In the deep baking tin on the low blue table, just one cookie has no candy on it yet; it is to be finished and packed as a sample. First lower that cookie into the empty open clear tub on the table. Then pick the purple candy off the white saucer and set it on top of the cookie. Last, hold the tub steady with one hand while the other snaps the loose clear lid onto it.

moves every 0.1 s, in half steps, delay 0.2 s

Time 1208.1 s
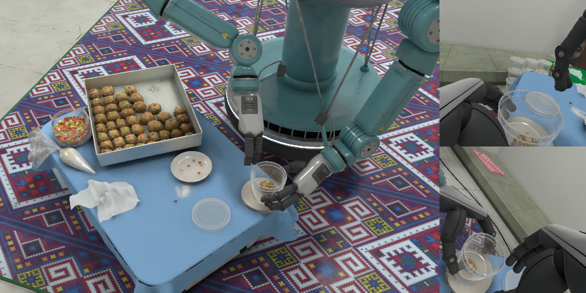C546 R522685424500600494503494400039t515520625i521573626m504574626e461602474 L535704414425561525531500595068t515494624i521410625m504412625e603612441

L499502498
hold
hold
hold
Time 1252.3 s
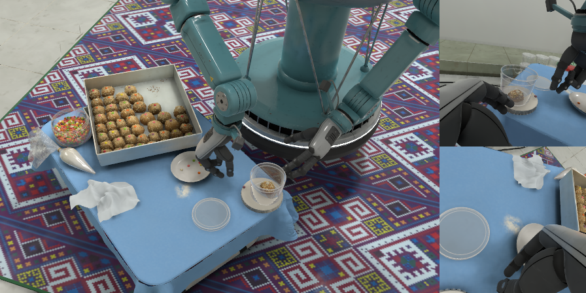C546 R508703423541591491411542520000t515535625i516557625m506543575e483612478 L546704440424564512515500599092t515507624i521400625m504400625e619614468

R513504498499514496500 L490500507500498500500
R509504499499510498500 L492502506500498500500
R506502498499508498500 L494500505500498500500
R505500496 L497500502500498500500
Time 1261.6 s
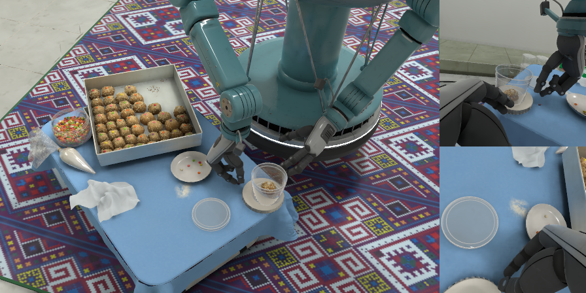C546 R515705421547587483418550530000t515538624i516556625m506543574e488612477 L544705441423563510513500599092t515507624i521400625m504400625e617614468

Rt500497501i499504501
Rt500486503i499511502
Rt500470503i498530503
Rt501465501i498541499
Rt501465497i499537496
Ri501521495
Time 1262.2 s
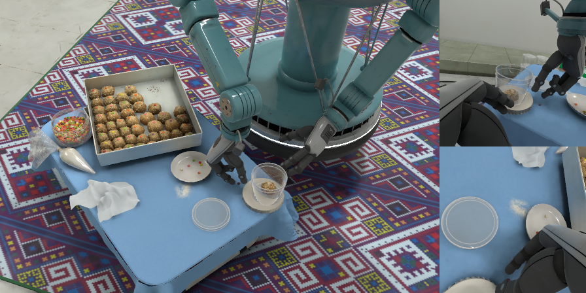C546 R515705421547587483418550530025t515519628i515576629m506544574e488612477 L544705441423563510513500599092t515507624i521400625m504400625e617614468

Rt500486497i502516496
Rt499492498i502514496
Ri502515495
Ri502515495
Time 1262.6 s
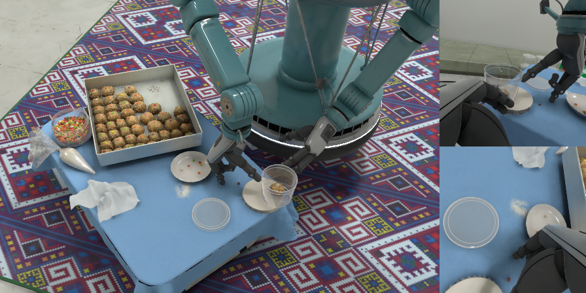C546 R515705420547587483418550529063t516491624i514595627m506543574e488612477 L544705441423563510513500599092t515507624i521400625m504400625e617614468

hold
hold
Ri502513495
Ri502514495
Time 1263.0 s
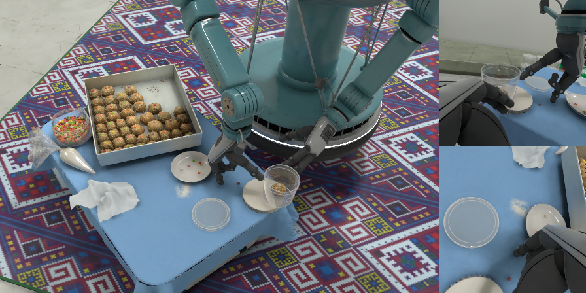C546 R515704420546587483418550530069t515488623i515599626m506543574e488612477 L544705441423563510513500599092t515507624i521400625m504400625e617614468

Ri502515494
Ri501516494
Ri501516493
Ri501516493
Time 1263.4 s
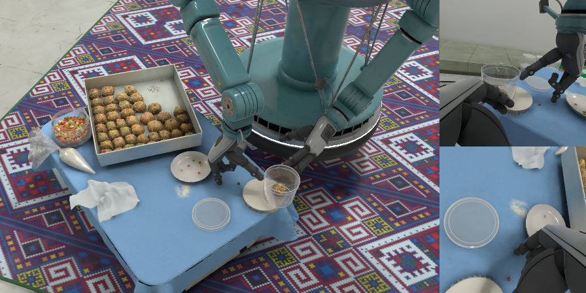C546 R515704420546587483418549529071t515488623i516603625m506543574e488612477 L544704441423563510513500599092t515507624i521400625m504400625e617614468

hold
Ri501513494
Rt500506501i500506497
Rt500512501i499493502 L508500497
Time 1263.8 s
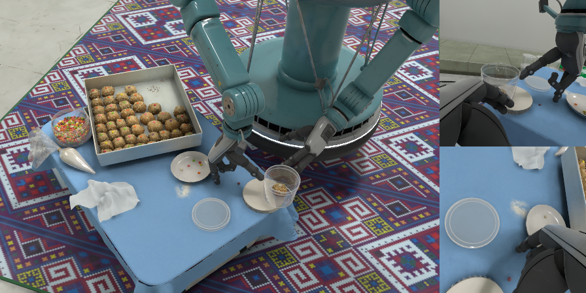C546 R515704420546587483418549529073t515488623i516609623m506543574e488612477 L544704441423563510513500599092t515507624i521400625m504400625e617614468

R493508508t500515501i499485503 L520500490500502500500
Rt500513496i499480499 L537500483500506500500
R501504504t500512490i499482496 L548500475499508498500
R497500502t501513483i500486488 L558500470500508497500
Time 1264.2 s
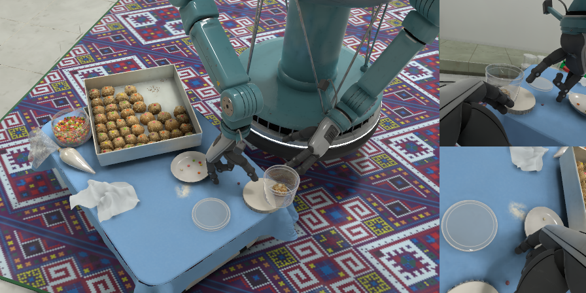C546 R514705421546587483418549530052t515503624i515596625m506543574e488613478 L548705439423563512515500599092t515507624i521400625m504400625e621614467

R494496502i501488485 L558500468502508499500
R494494502t501510490i501489488 L552500459500508500500
R494494502t501511496i502490494 L542500449500508500500
R492494503t501510499i501491499 L536500444500508500500
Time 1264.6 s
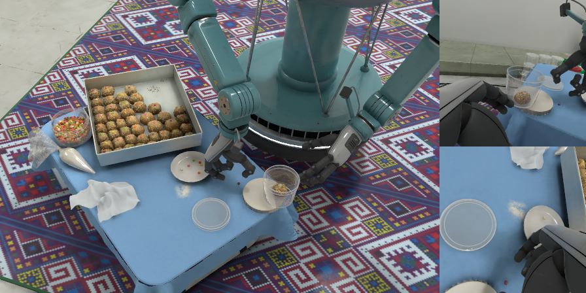C546 R513704421547587483418550529029t516516608i516577609m506543574e487612479 L560704432425564516521500598092t515507624i521400625m504400625e631612461

R495494504t501510500i502488500 L530500439501508502500
R497494502i501488500 L521500437500508503500
R496496501i501494500 L512500435500506503500
R497496500t500504500i500495500 L496500436501506502500
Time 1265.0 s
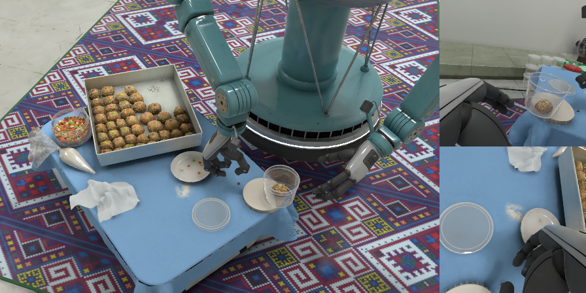C546 R512703422547587483418550530011t517528607i518564608m506543574e485612480 L566704420425563521527500596092t515507624i521400625m504400625e633612450

Rt500503500i500498499 L480500438501506502500
Rt500501498i501491497m500500499 L464500454501504502500
Rt500499500i500499500m500500501 L453500473
Rt500501500i500499500 L457500492500502500500
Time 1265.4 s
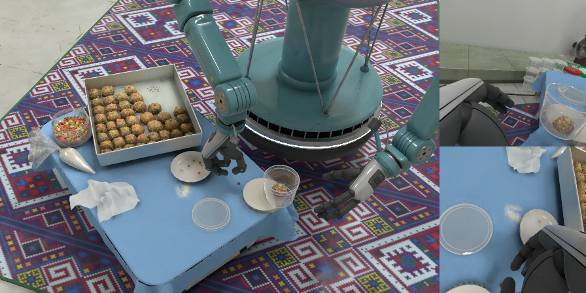C546 R512702422547587483418550530004t518532606i518559607m506543574e485612480 L563704408425562524530500595092t515507624i521400625m504400625e624611439

Rt501508498i501496498m500500499 L467500502
Rt500503500i500501500m500501500 L478502507
L482500506
Rm500500501 L491500504
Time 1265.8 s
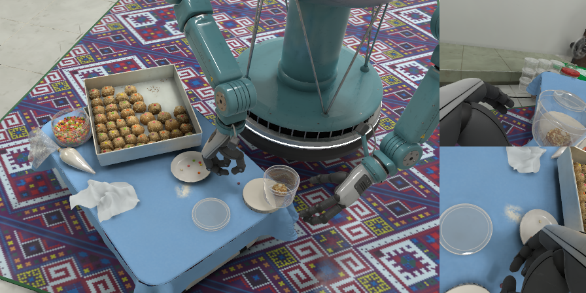C546 R512702422547587483418550530000t518536605i519556606m506543573e485612480 L555704407425562525531500595092t515507624i521400625m504400625e618612439

L497500502
hold
hold
R498500501 L490500503
R498500501501498502500 L482500506
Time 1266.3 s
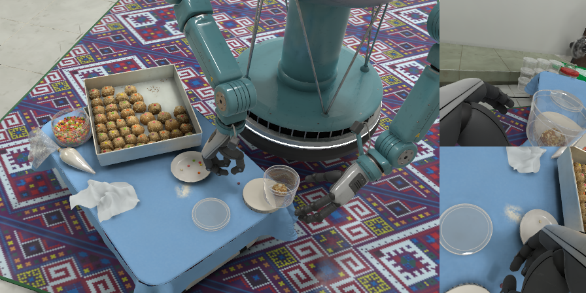C546 R512702422547587483418550529002t518535606i518559607m506543574e485612480 L554704408425562525531500595092t515507624i521400625m504400625e617612439

R497500502501494502500 L474500509
R496500501500492503500 L470500510
R494498502500492503500 L470500510
R494498502501490504500 L471500508
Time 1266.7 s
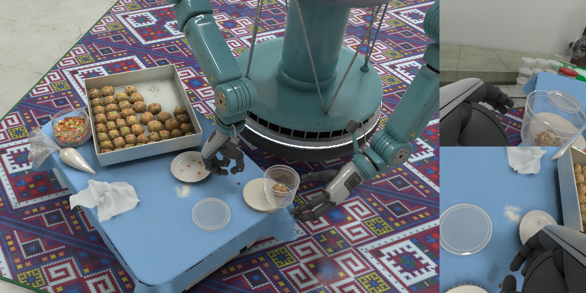C546 R511702422546587485417549528002t518535606i518559607m506543574e484612480 L550704409425562525531500595092t515507624i521400625m504400625e614612440

R492498503501488504500 L480500507
R492496503501486504500 L485500503501500502500
R492496503500484507500 L490500503
R490498503500482507500 L490500503
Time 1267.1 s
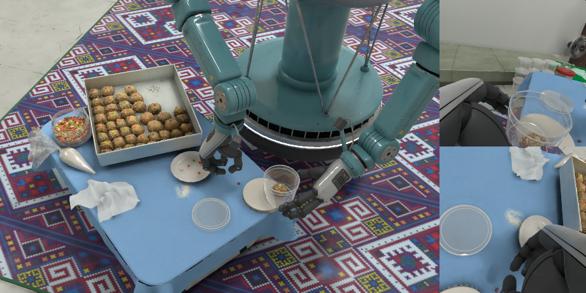C546 R510702423545589488414546521002t518535606i518559607m506543574e483612480 L545704411425562525531500595092t515507624i521400625m504400625e610612440

R490498503500480507500 L491500504
R491496504501480509500 L492500503
R491496504501478509500 L495502504
R491496504501478509500 L498502501
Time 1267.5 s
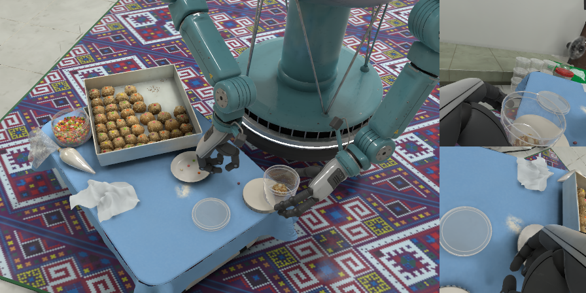C546 R508701424541591494409542509002t518535606i518559607m506543574e481612480 L543704411425561525531500595092t515507624i521400625m504400625e608612441

R491496504501478509500
R492496503501476509500e485496493
R494498502499474508500
R497498502495470511500
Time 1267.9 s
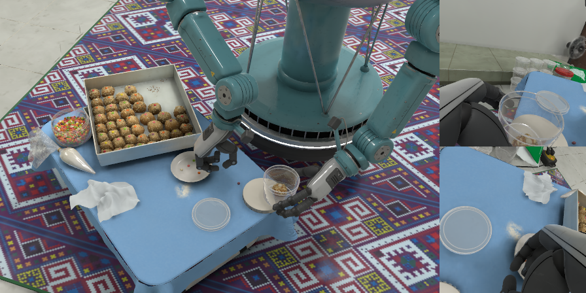C546 R506700425535594502407535494002t518535606i518559607m506543574e479611480 L542704412425561525531500595092t515507624i521400625m504400625e607612441

R497498502494468512500
R498500504494468512500
R500500503493468510500
R500500503493468510500
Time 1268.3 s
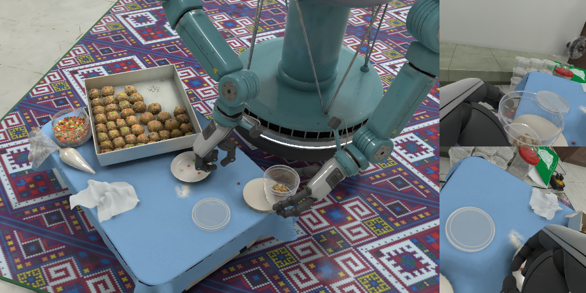C546 R504700425527596506408527473002t518535606i518559607m506543574e477611480 L542704412425561525531500595092t515507624i521400625m504400625e608612441

R501500502494470512500
R504500502494470512500
R504498502493472510500e489496498
R501500502493472510500
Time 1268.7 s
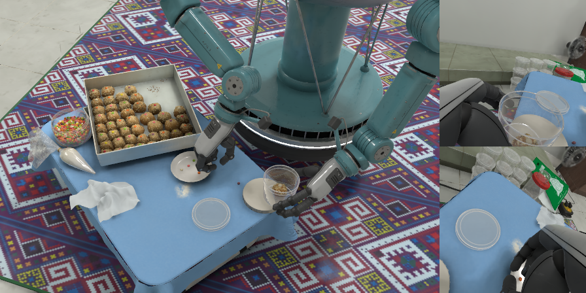C546 R504700426517598506415518451002t518535606i518559607m506543574e475610481 L542704412425561525531500595092t515507624i521400625m504400625e608612441

R503500500494474509500
R504502502494476509500
R504500502496478508500
R502500503496480508500
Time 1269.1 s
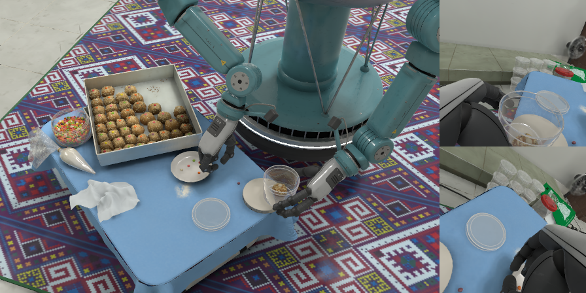C546 R505700426509600504425509434002t518535606i518559607m506543574e474610481 L542704412425561525531500595092t515507624i521400625m504400625e608612441

R503500500495482506500
R503502500496484505500
R501502502498486504500
R500500500498490504500
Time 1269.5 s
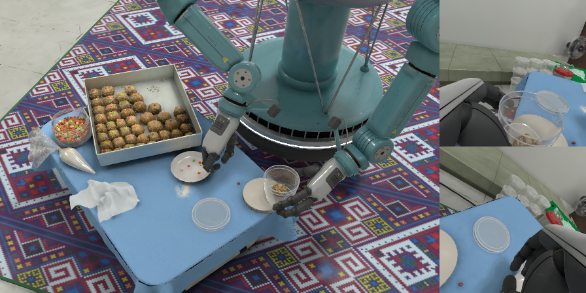C546 R505700426503600501435503424002t518535606i518559607m506543574e473609482 L542704412425561525531500595092t515507624i521400625m504400625e608612441

R500500500498494504500
R500500500498496501500
R501500502500498500500
hold
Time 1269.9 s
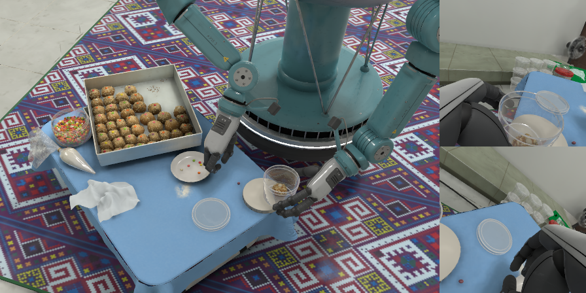C546 R505700426500600500440500420002t518535606i518559607m506543574e472609482 L542704412425561525531500595092t515507624i521400625m504400625e608612441

hold
hold
Lt500494500i500506500m500505500
hold
Li500506500
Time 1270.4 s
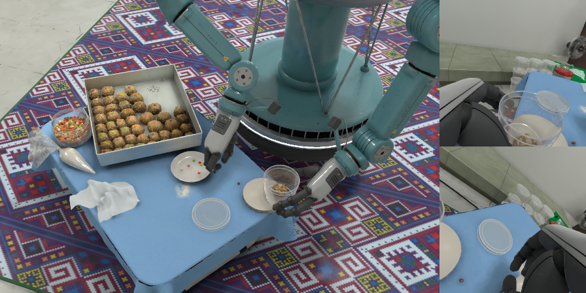C546 R505700426500600500441500419002t518535606i518559607m506543574e472609482 L542704412425561525531500595090t515506624i521401625m504400625e608612441

Lt500497500m500501500
Lt500489501i500507501m500504500
Lt500499500i500501500m500502500
Li500499500
hold
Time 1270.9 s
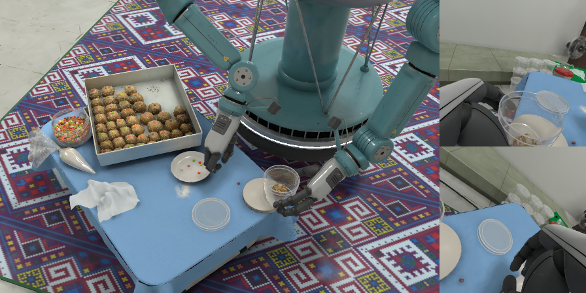C546 R505700426500600500441500419002t518535606i518559607m506543574e472609482 L542704412425561525531500595074t515496625i521409626m504406625e608612441

hold
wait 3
Lt500494500i500506500m500505500
Lt500489500i500511500m500511500
Lt500496500i500502500m500501500
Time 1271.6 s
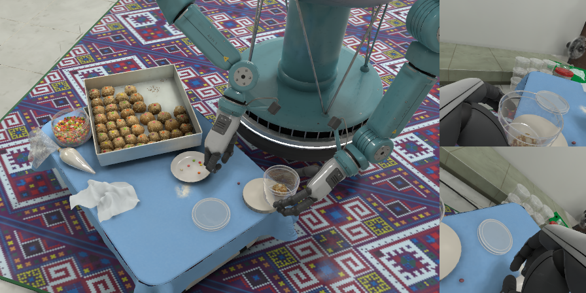C546 R505700426500600500441500419002t518535606i518559607m506543574e472609482 L542704412425561525531500595078t515499624i521407625m504406625e608612441

Lt501494501i500503501m500500499
Lm500497500
Lt501492500i499506500m500502500
hold
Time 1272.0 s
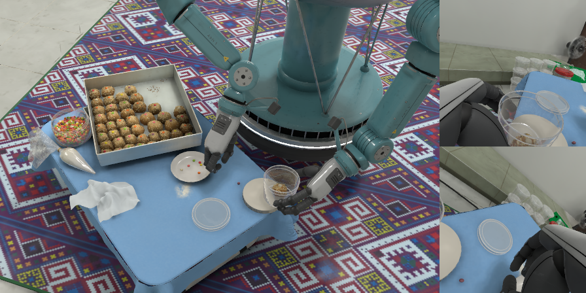C546 R505700426500600500441500419002t518535606i518559607m506543574e472609482 L542704412425561525531500595070t515495625i521410626m504411625e608612441

Lt500494500
Li500506500
hold
hold
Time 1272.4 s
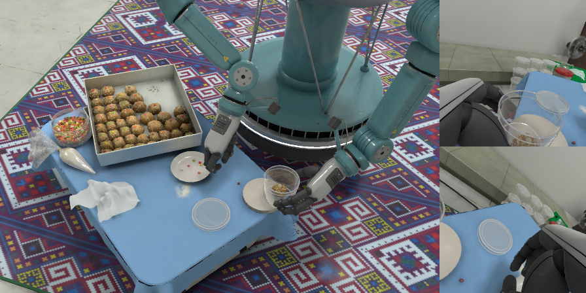C546 R505700426500600500441500419002t518535606i518559607m506543574e472609482 L542704412425561525531500595068t515494624i521410625m504412625e608612441

hold
hold
hold
hold
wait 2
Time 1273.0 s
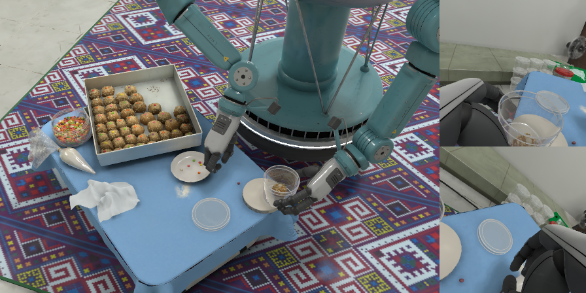C546 R505700426500600500441500419002t518535606i518559607m506543574e472609482 L542704412425561525531500595068t515494625i521410625m504412625e608612441

hold
L500498500
L498498501
L497498500
L493496500
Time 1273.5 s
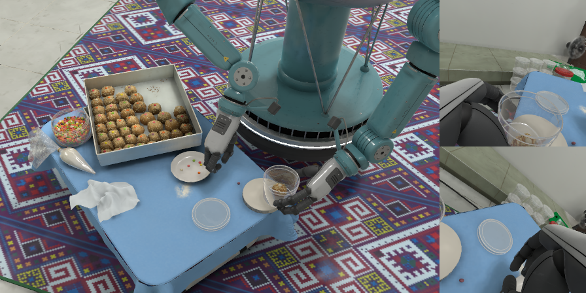C546 R505700426500600500441500419002t518535606i518559607m506543574e472609482 L542704412425561525531500595068t515494625i521410625m504412625e609612441

L491498501
L490498503
L485498503
L488500504
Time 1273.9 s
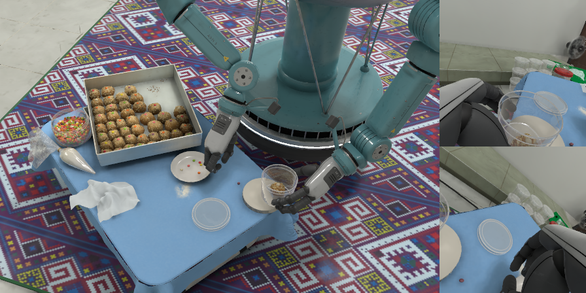C546 R505700426500600500441500419002t518535606i518559607m506543574e472609482 L540704412425561525531500595068t515494625i521410625m504412625e609612441

L487500502
L487500502
L490500503
L494502502
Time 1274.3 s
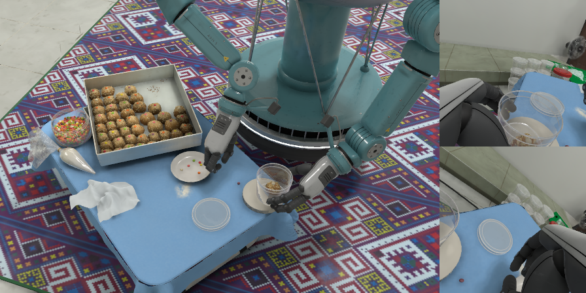C546 R505700426500600500441500419002t518535606i518559607m506543574e472609482 L537704413425561525531500595068t515494625i521410625m504412625e606612441

hold
L498502501
L500502500e470494497
L500502500e465492496
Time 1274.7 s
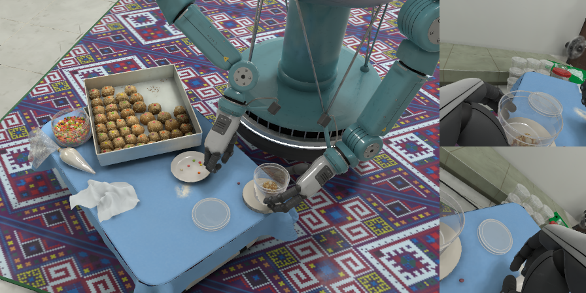C546 R505700426500600500441500419002t518535606i518559607m506543574e472609482 L537704413425561525531500595068t515494625i521410625m504412625e603612441

Le479494498
hold
hold
hold
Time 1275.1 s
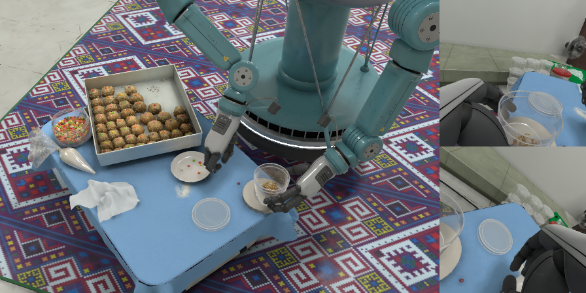C546 R505700426500600500441500419002t518535606i518559607m506543574e472609482 L537704413425561525531500595068t515494625i521410625m504412625e598611441

Lt500497500i500503500
Lt500501500i500501500
Li500499500m500499500
Lt500502500i500498500m500498500
Lt500502500i500497500m500497500
Lt500503500i500497500m500496500
Lt500508500i500492500m500490500
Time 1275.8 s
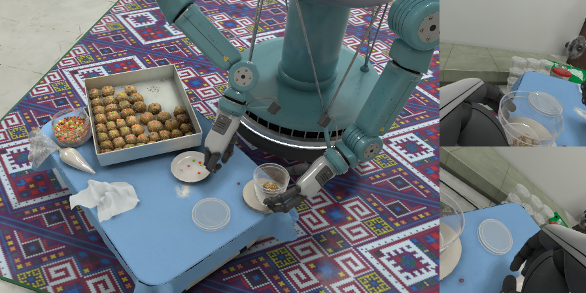C546 R505700426500600500441500419002t518535606i518559607m506543574e472609482 L537704413425561525531500595072t515496625i521409625m504411625e598611441

Lt500509500i500492500m500490500
hold
Lt501503500
hold
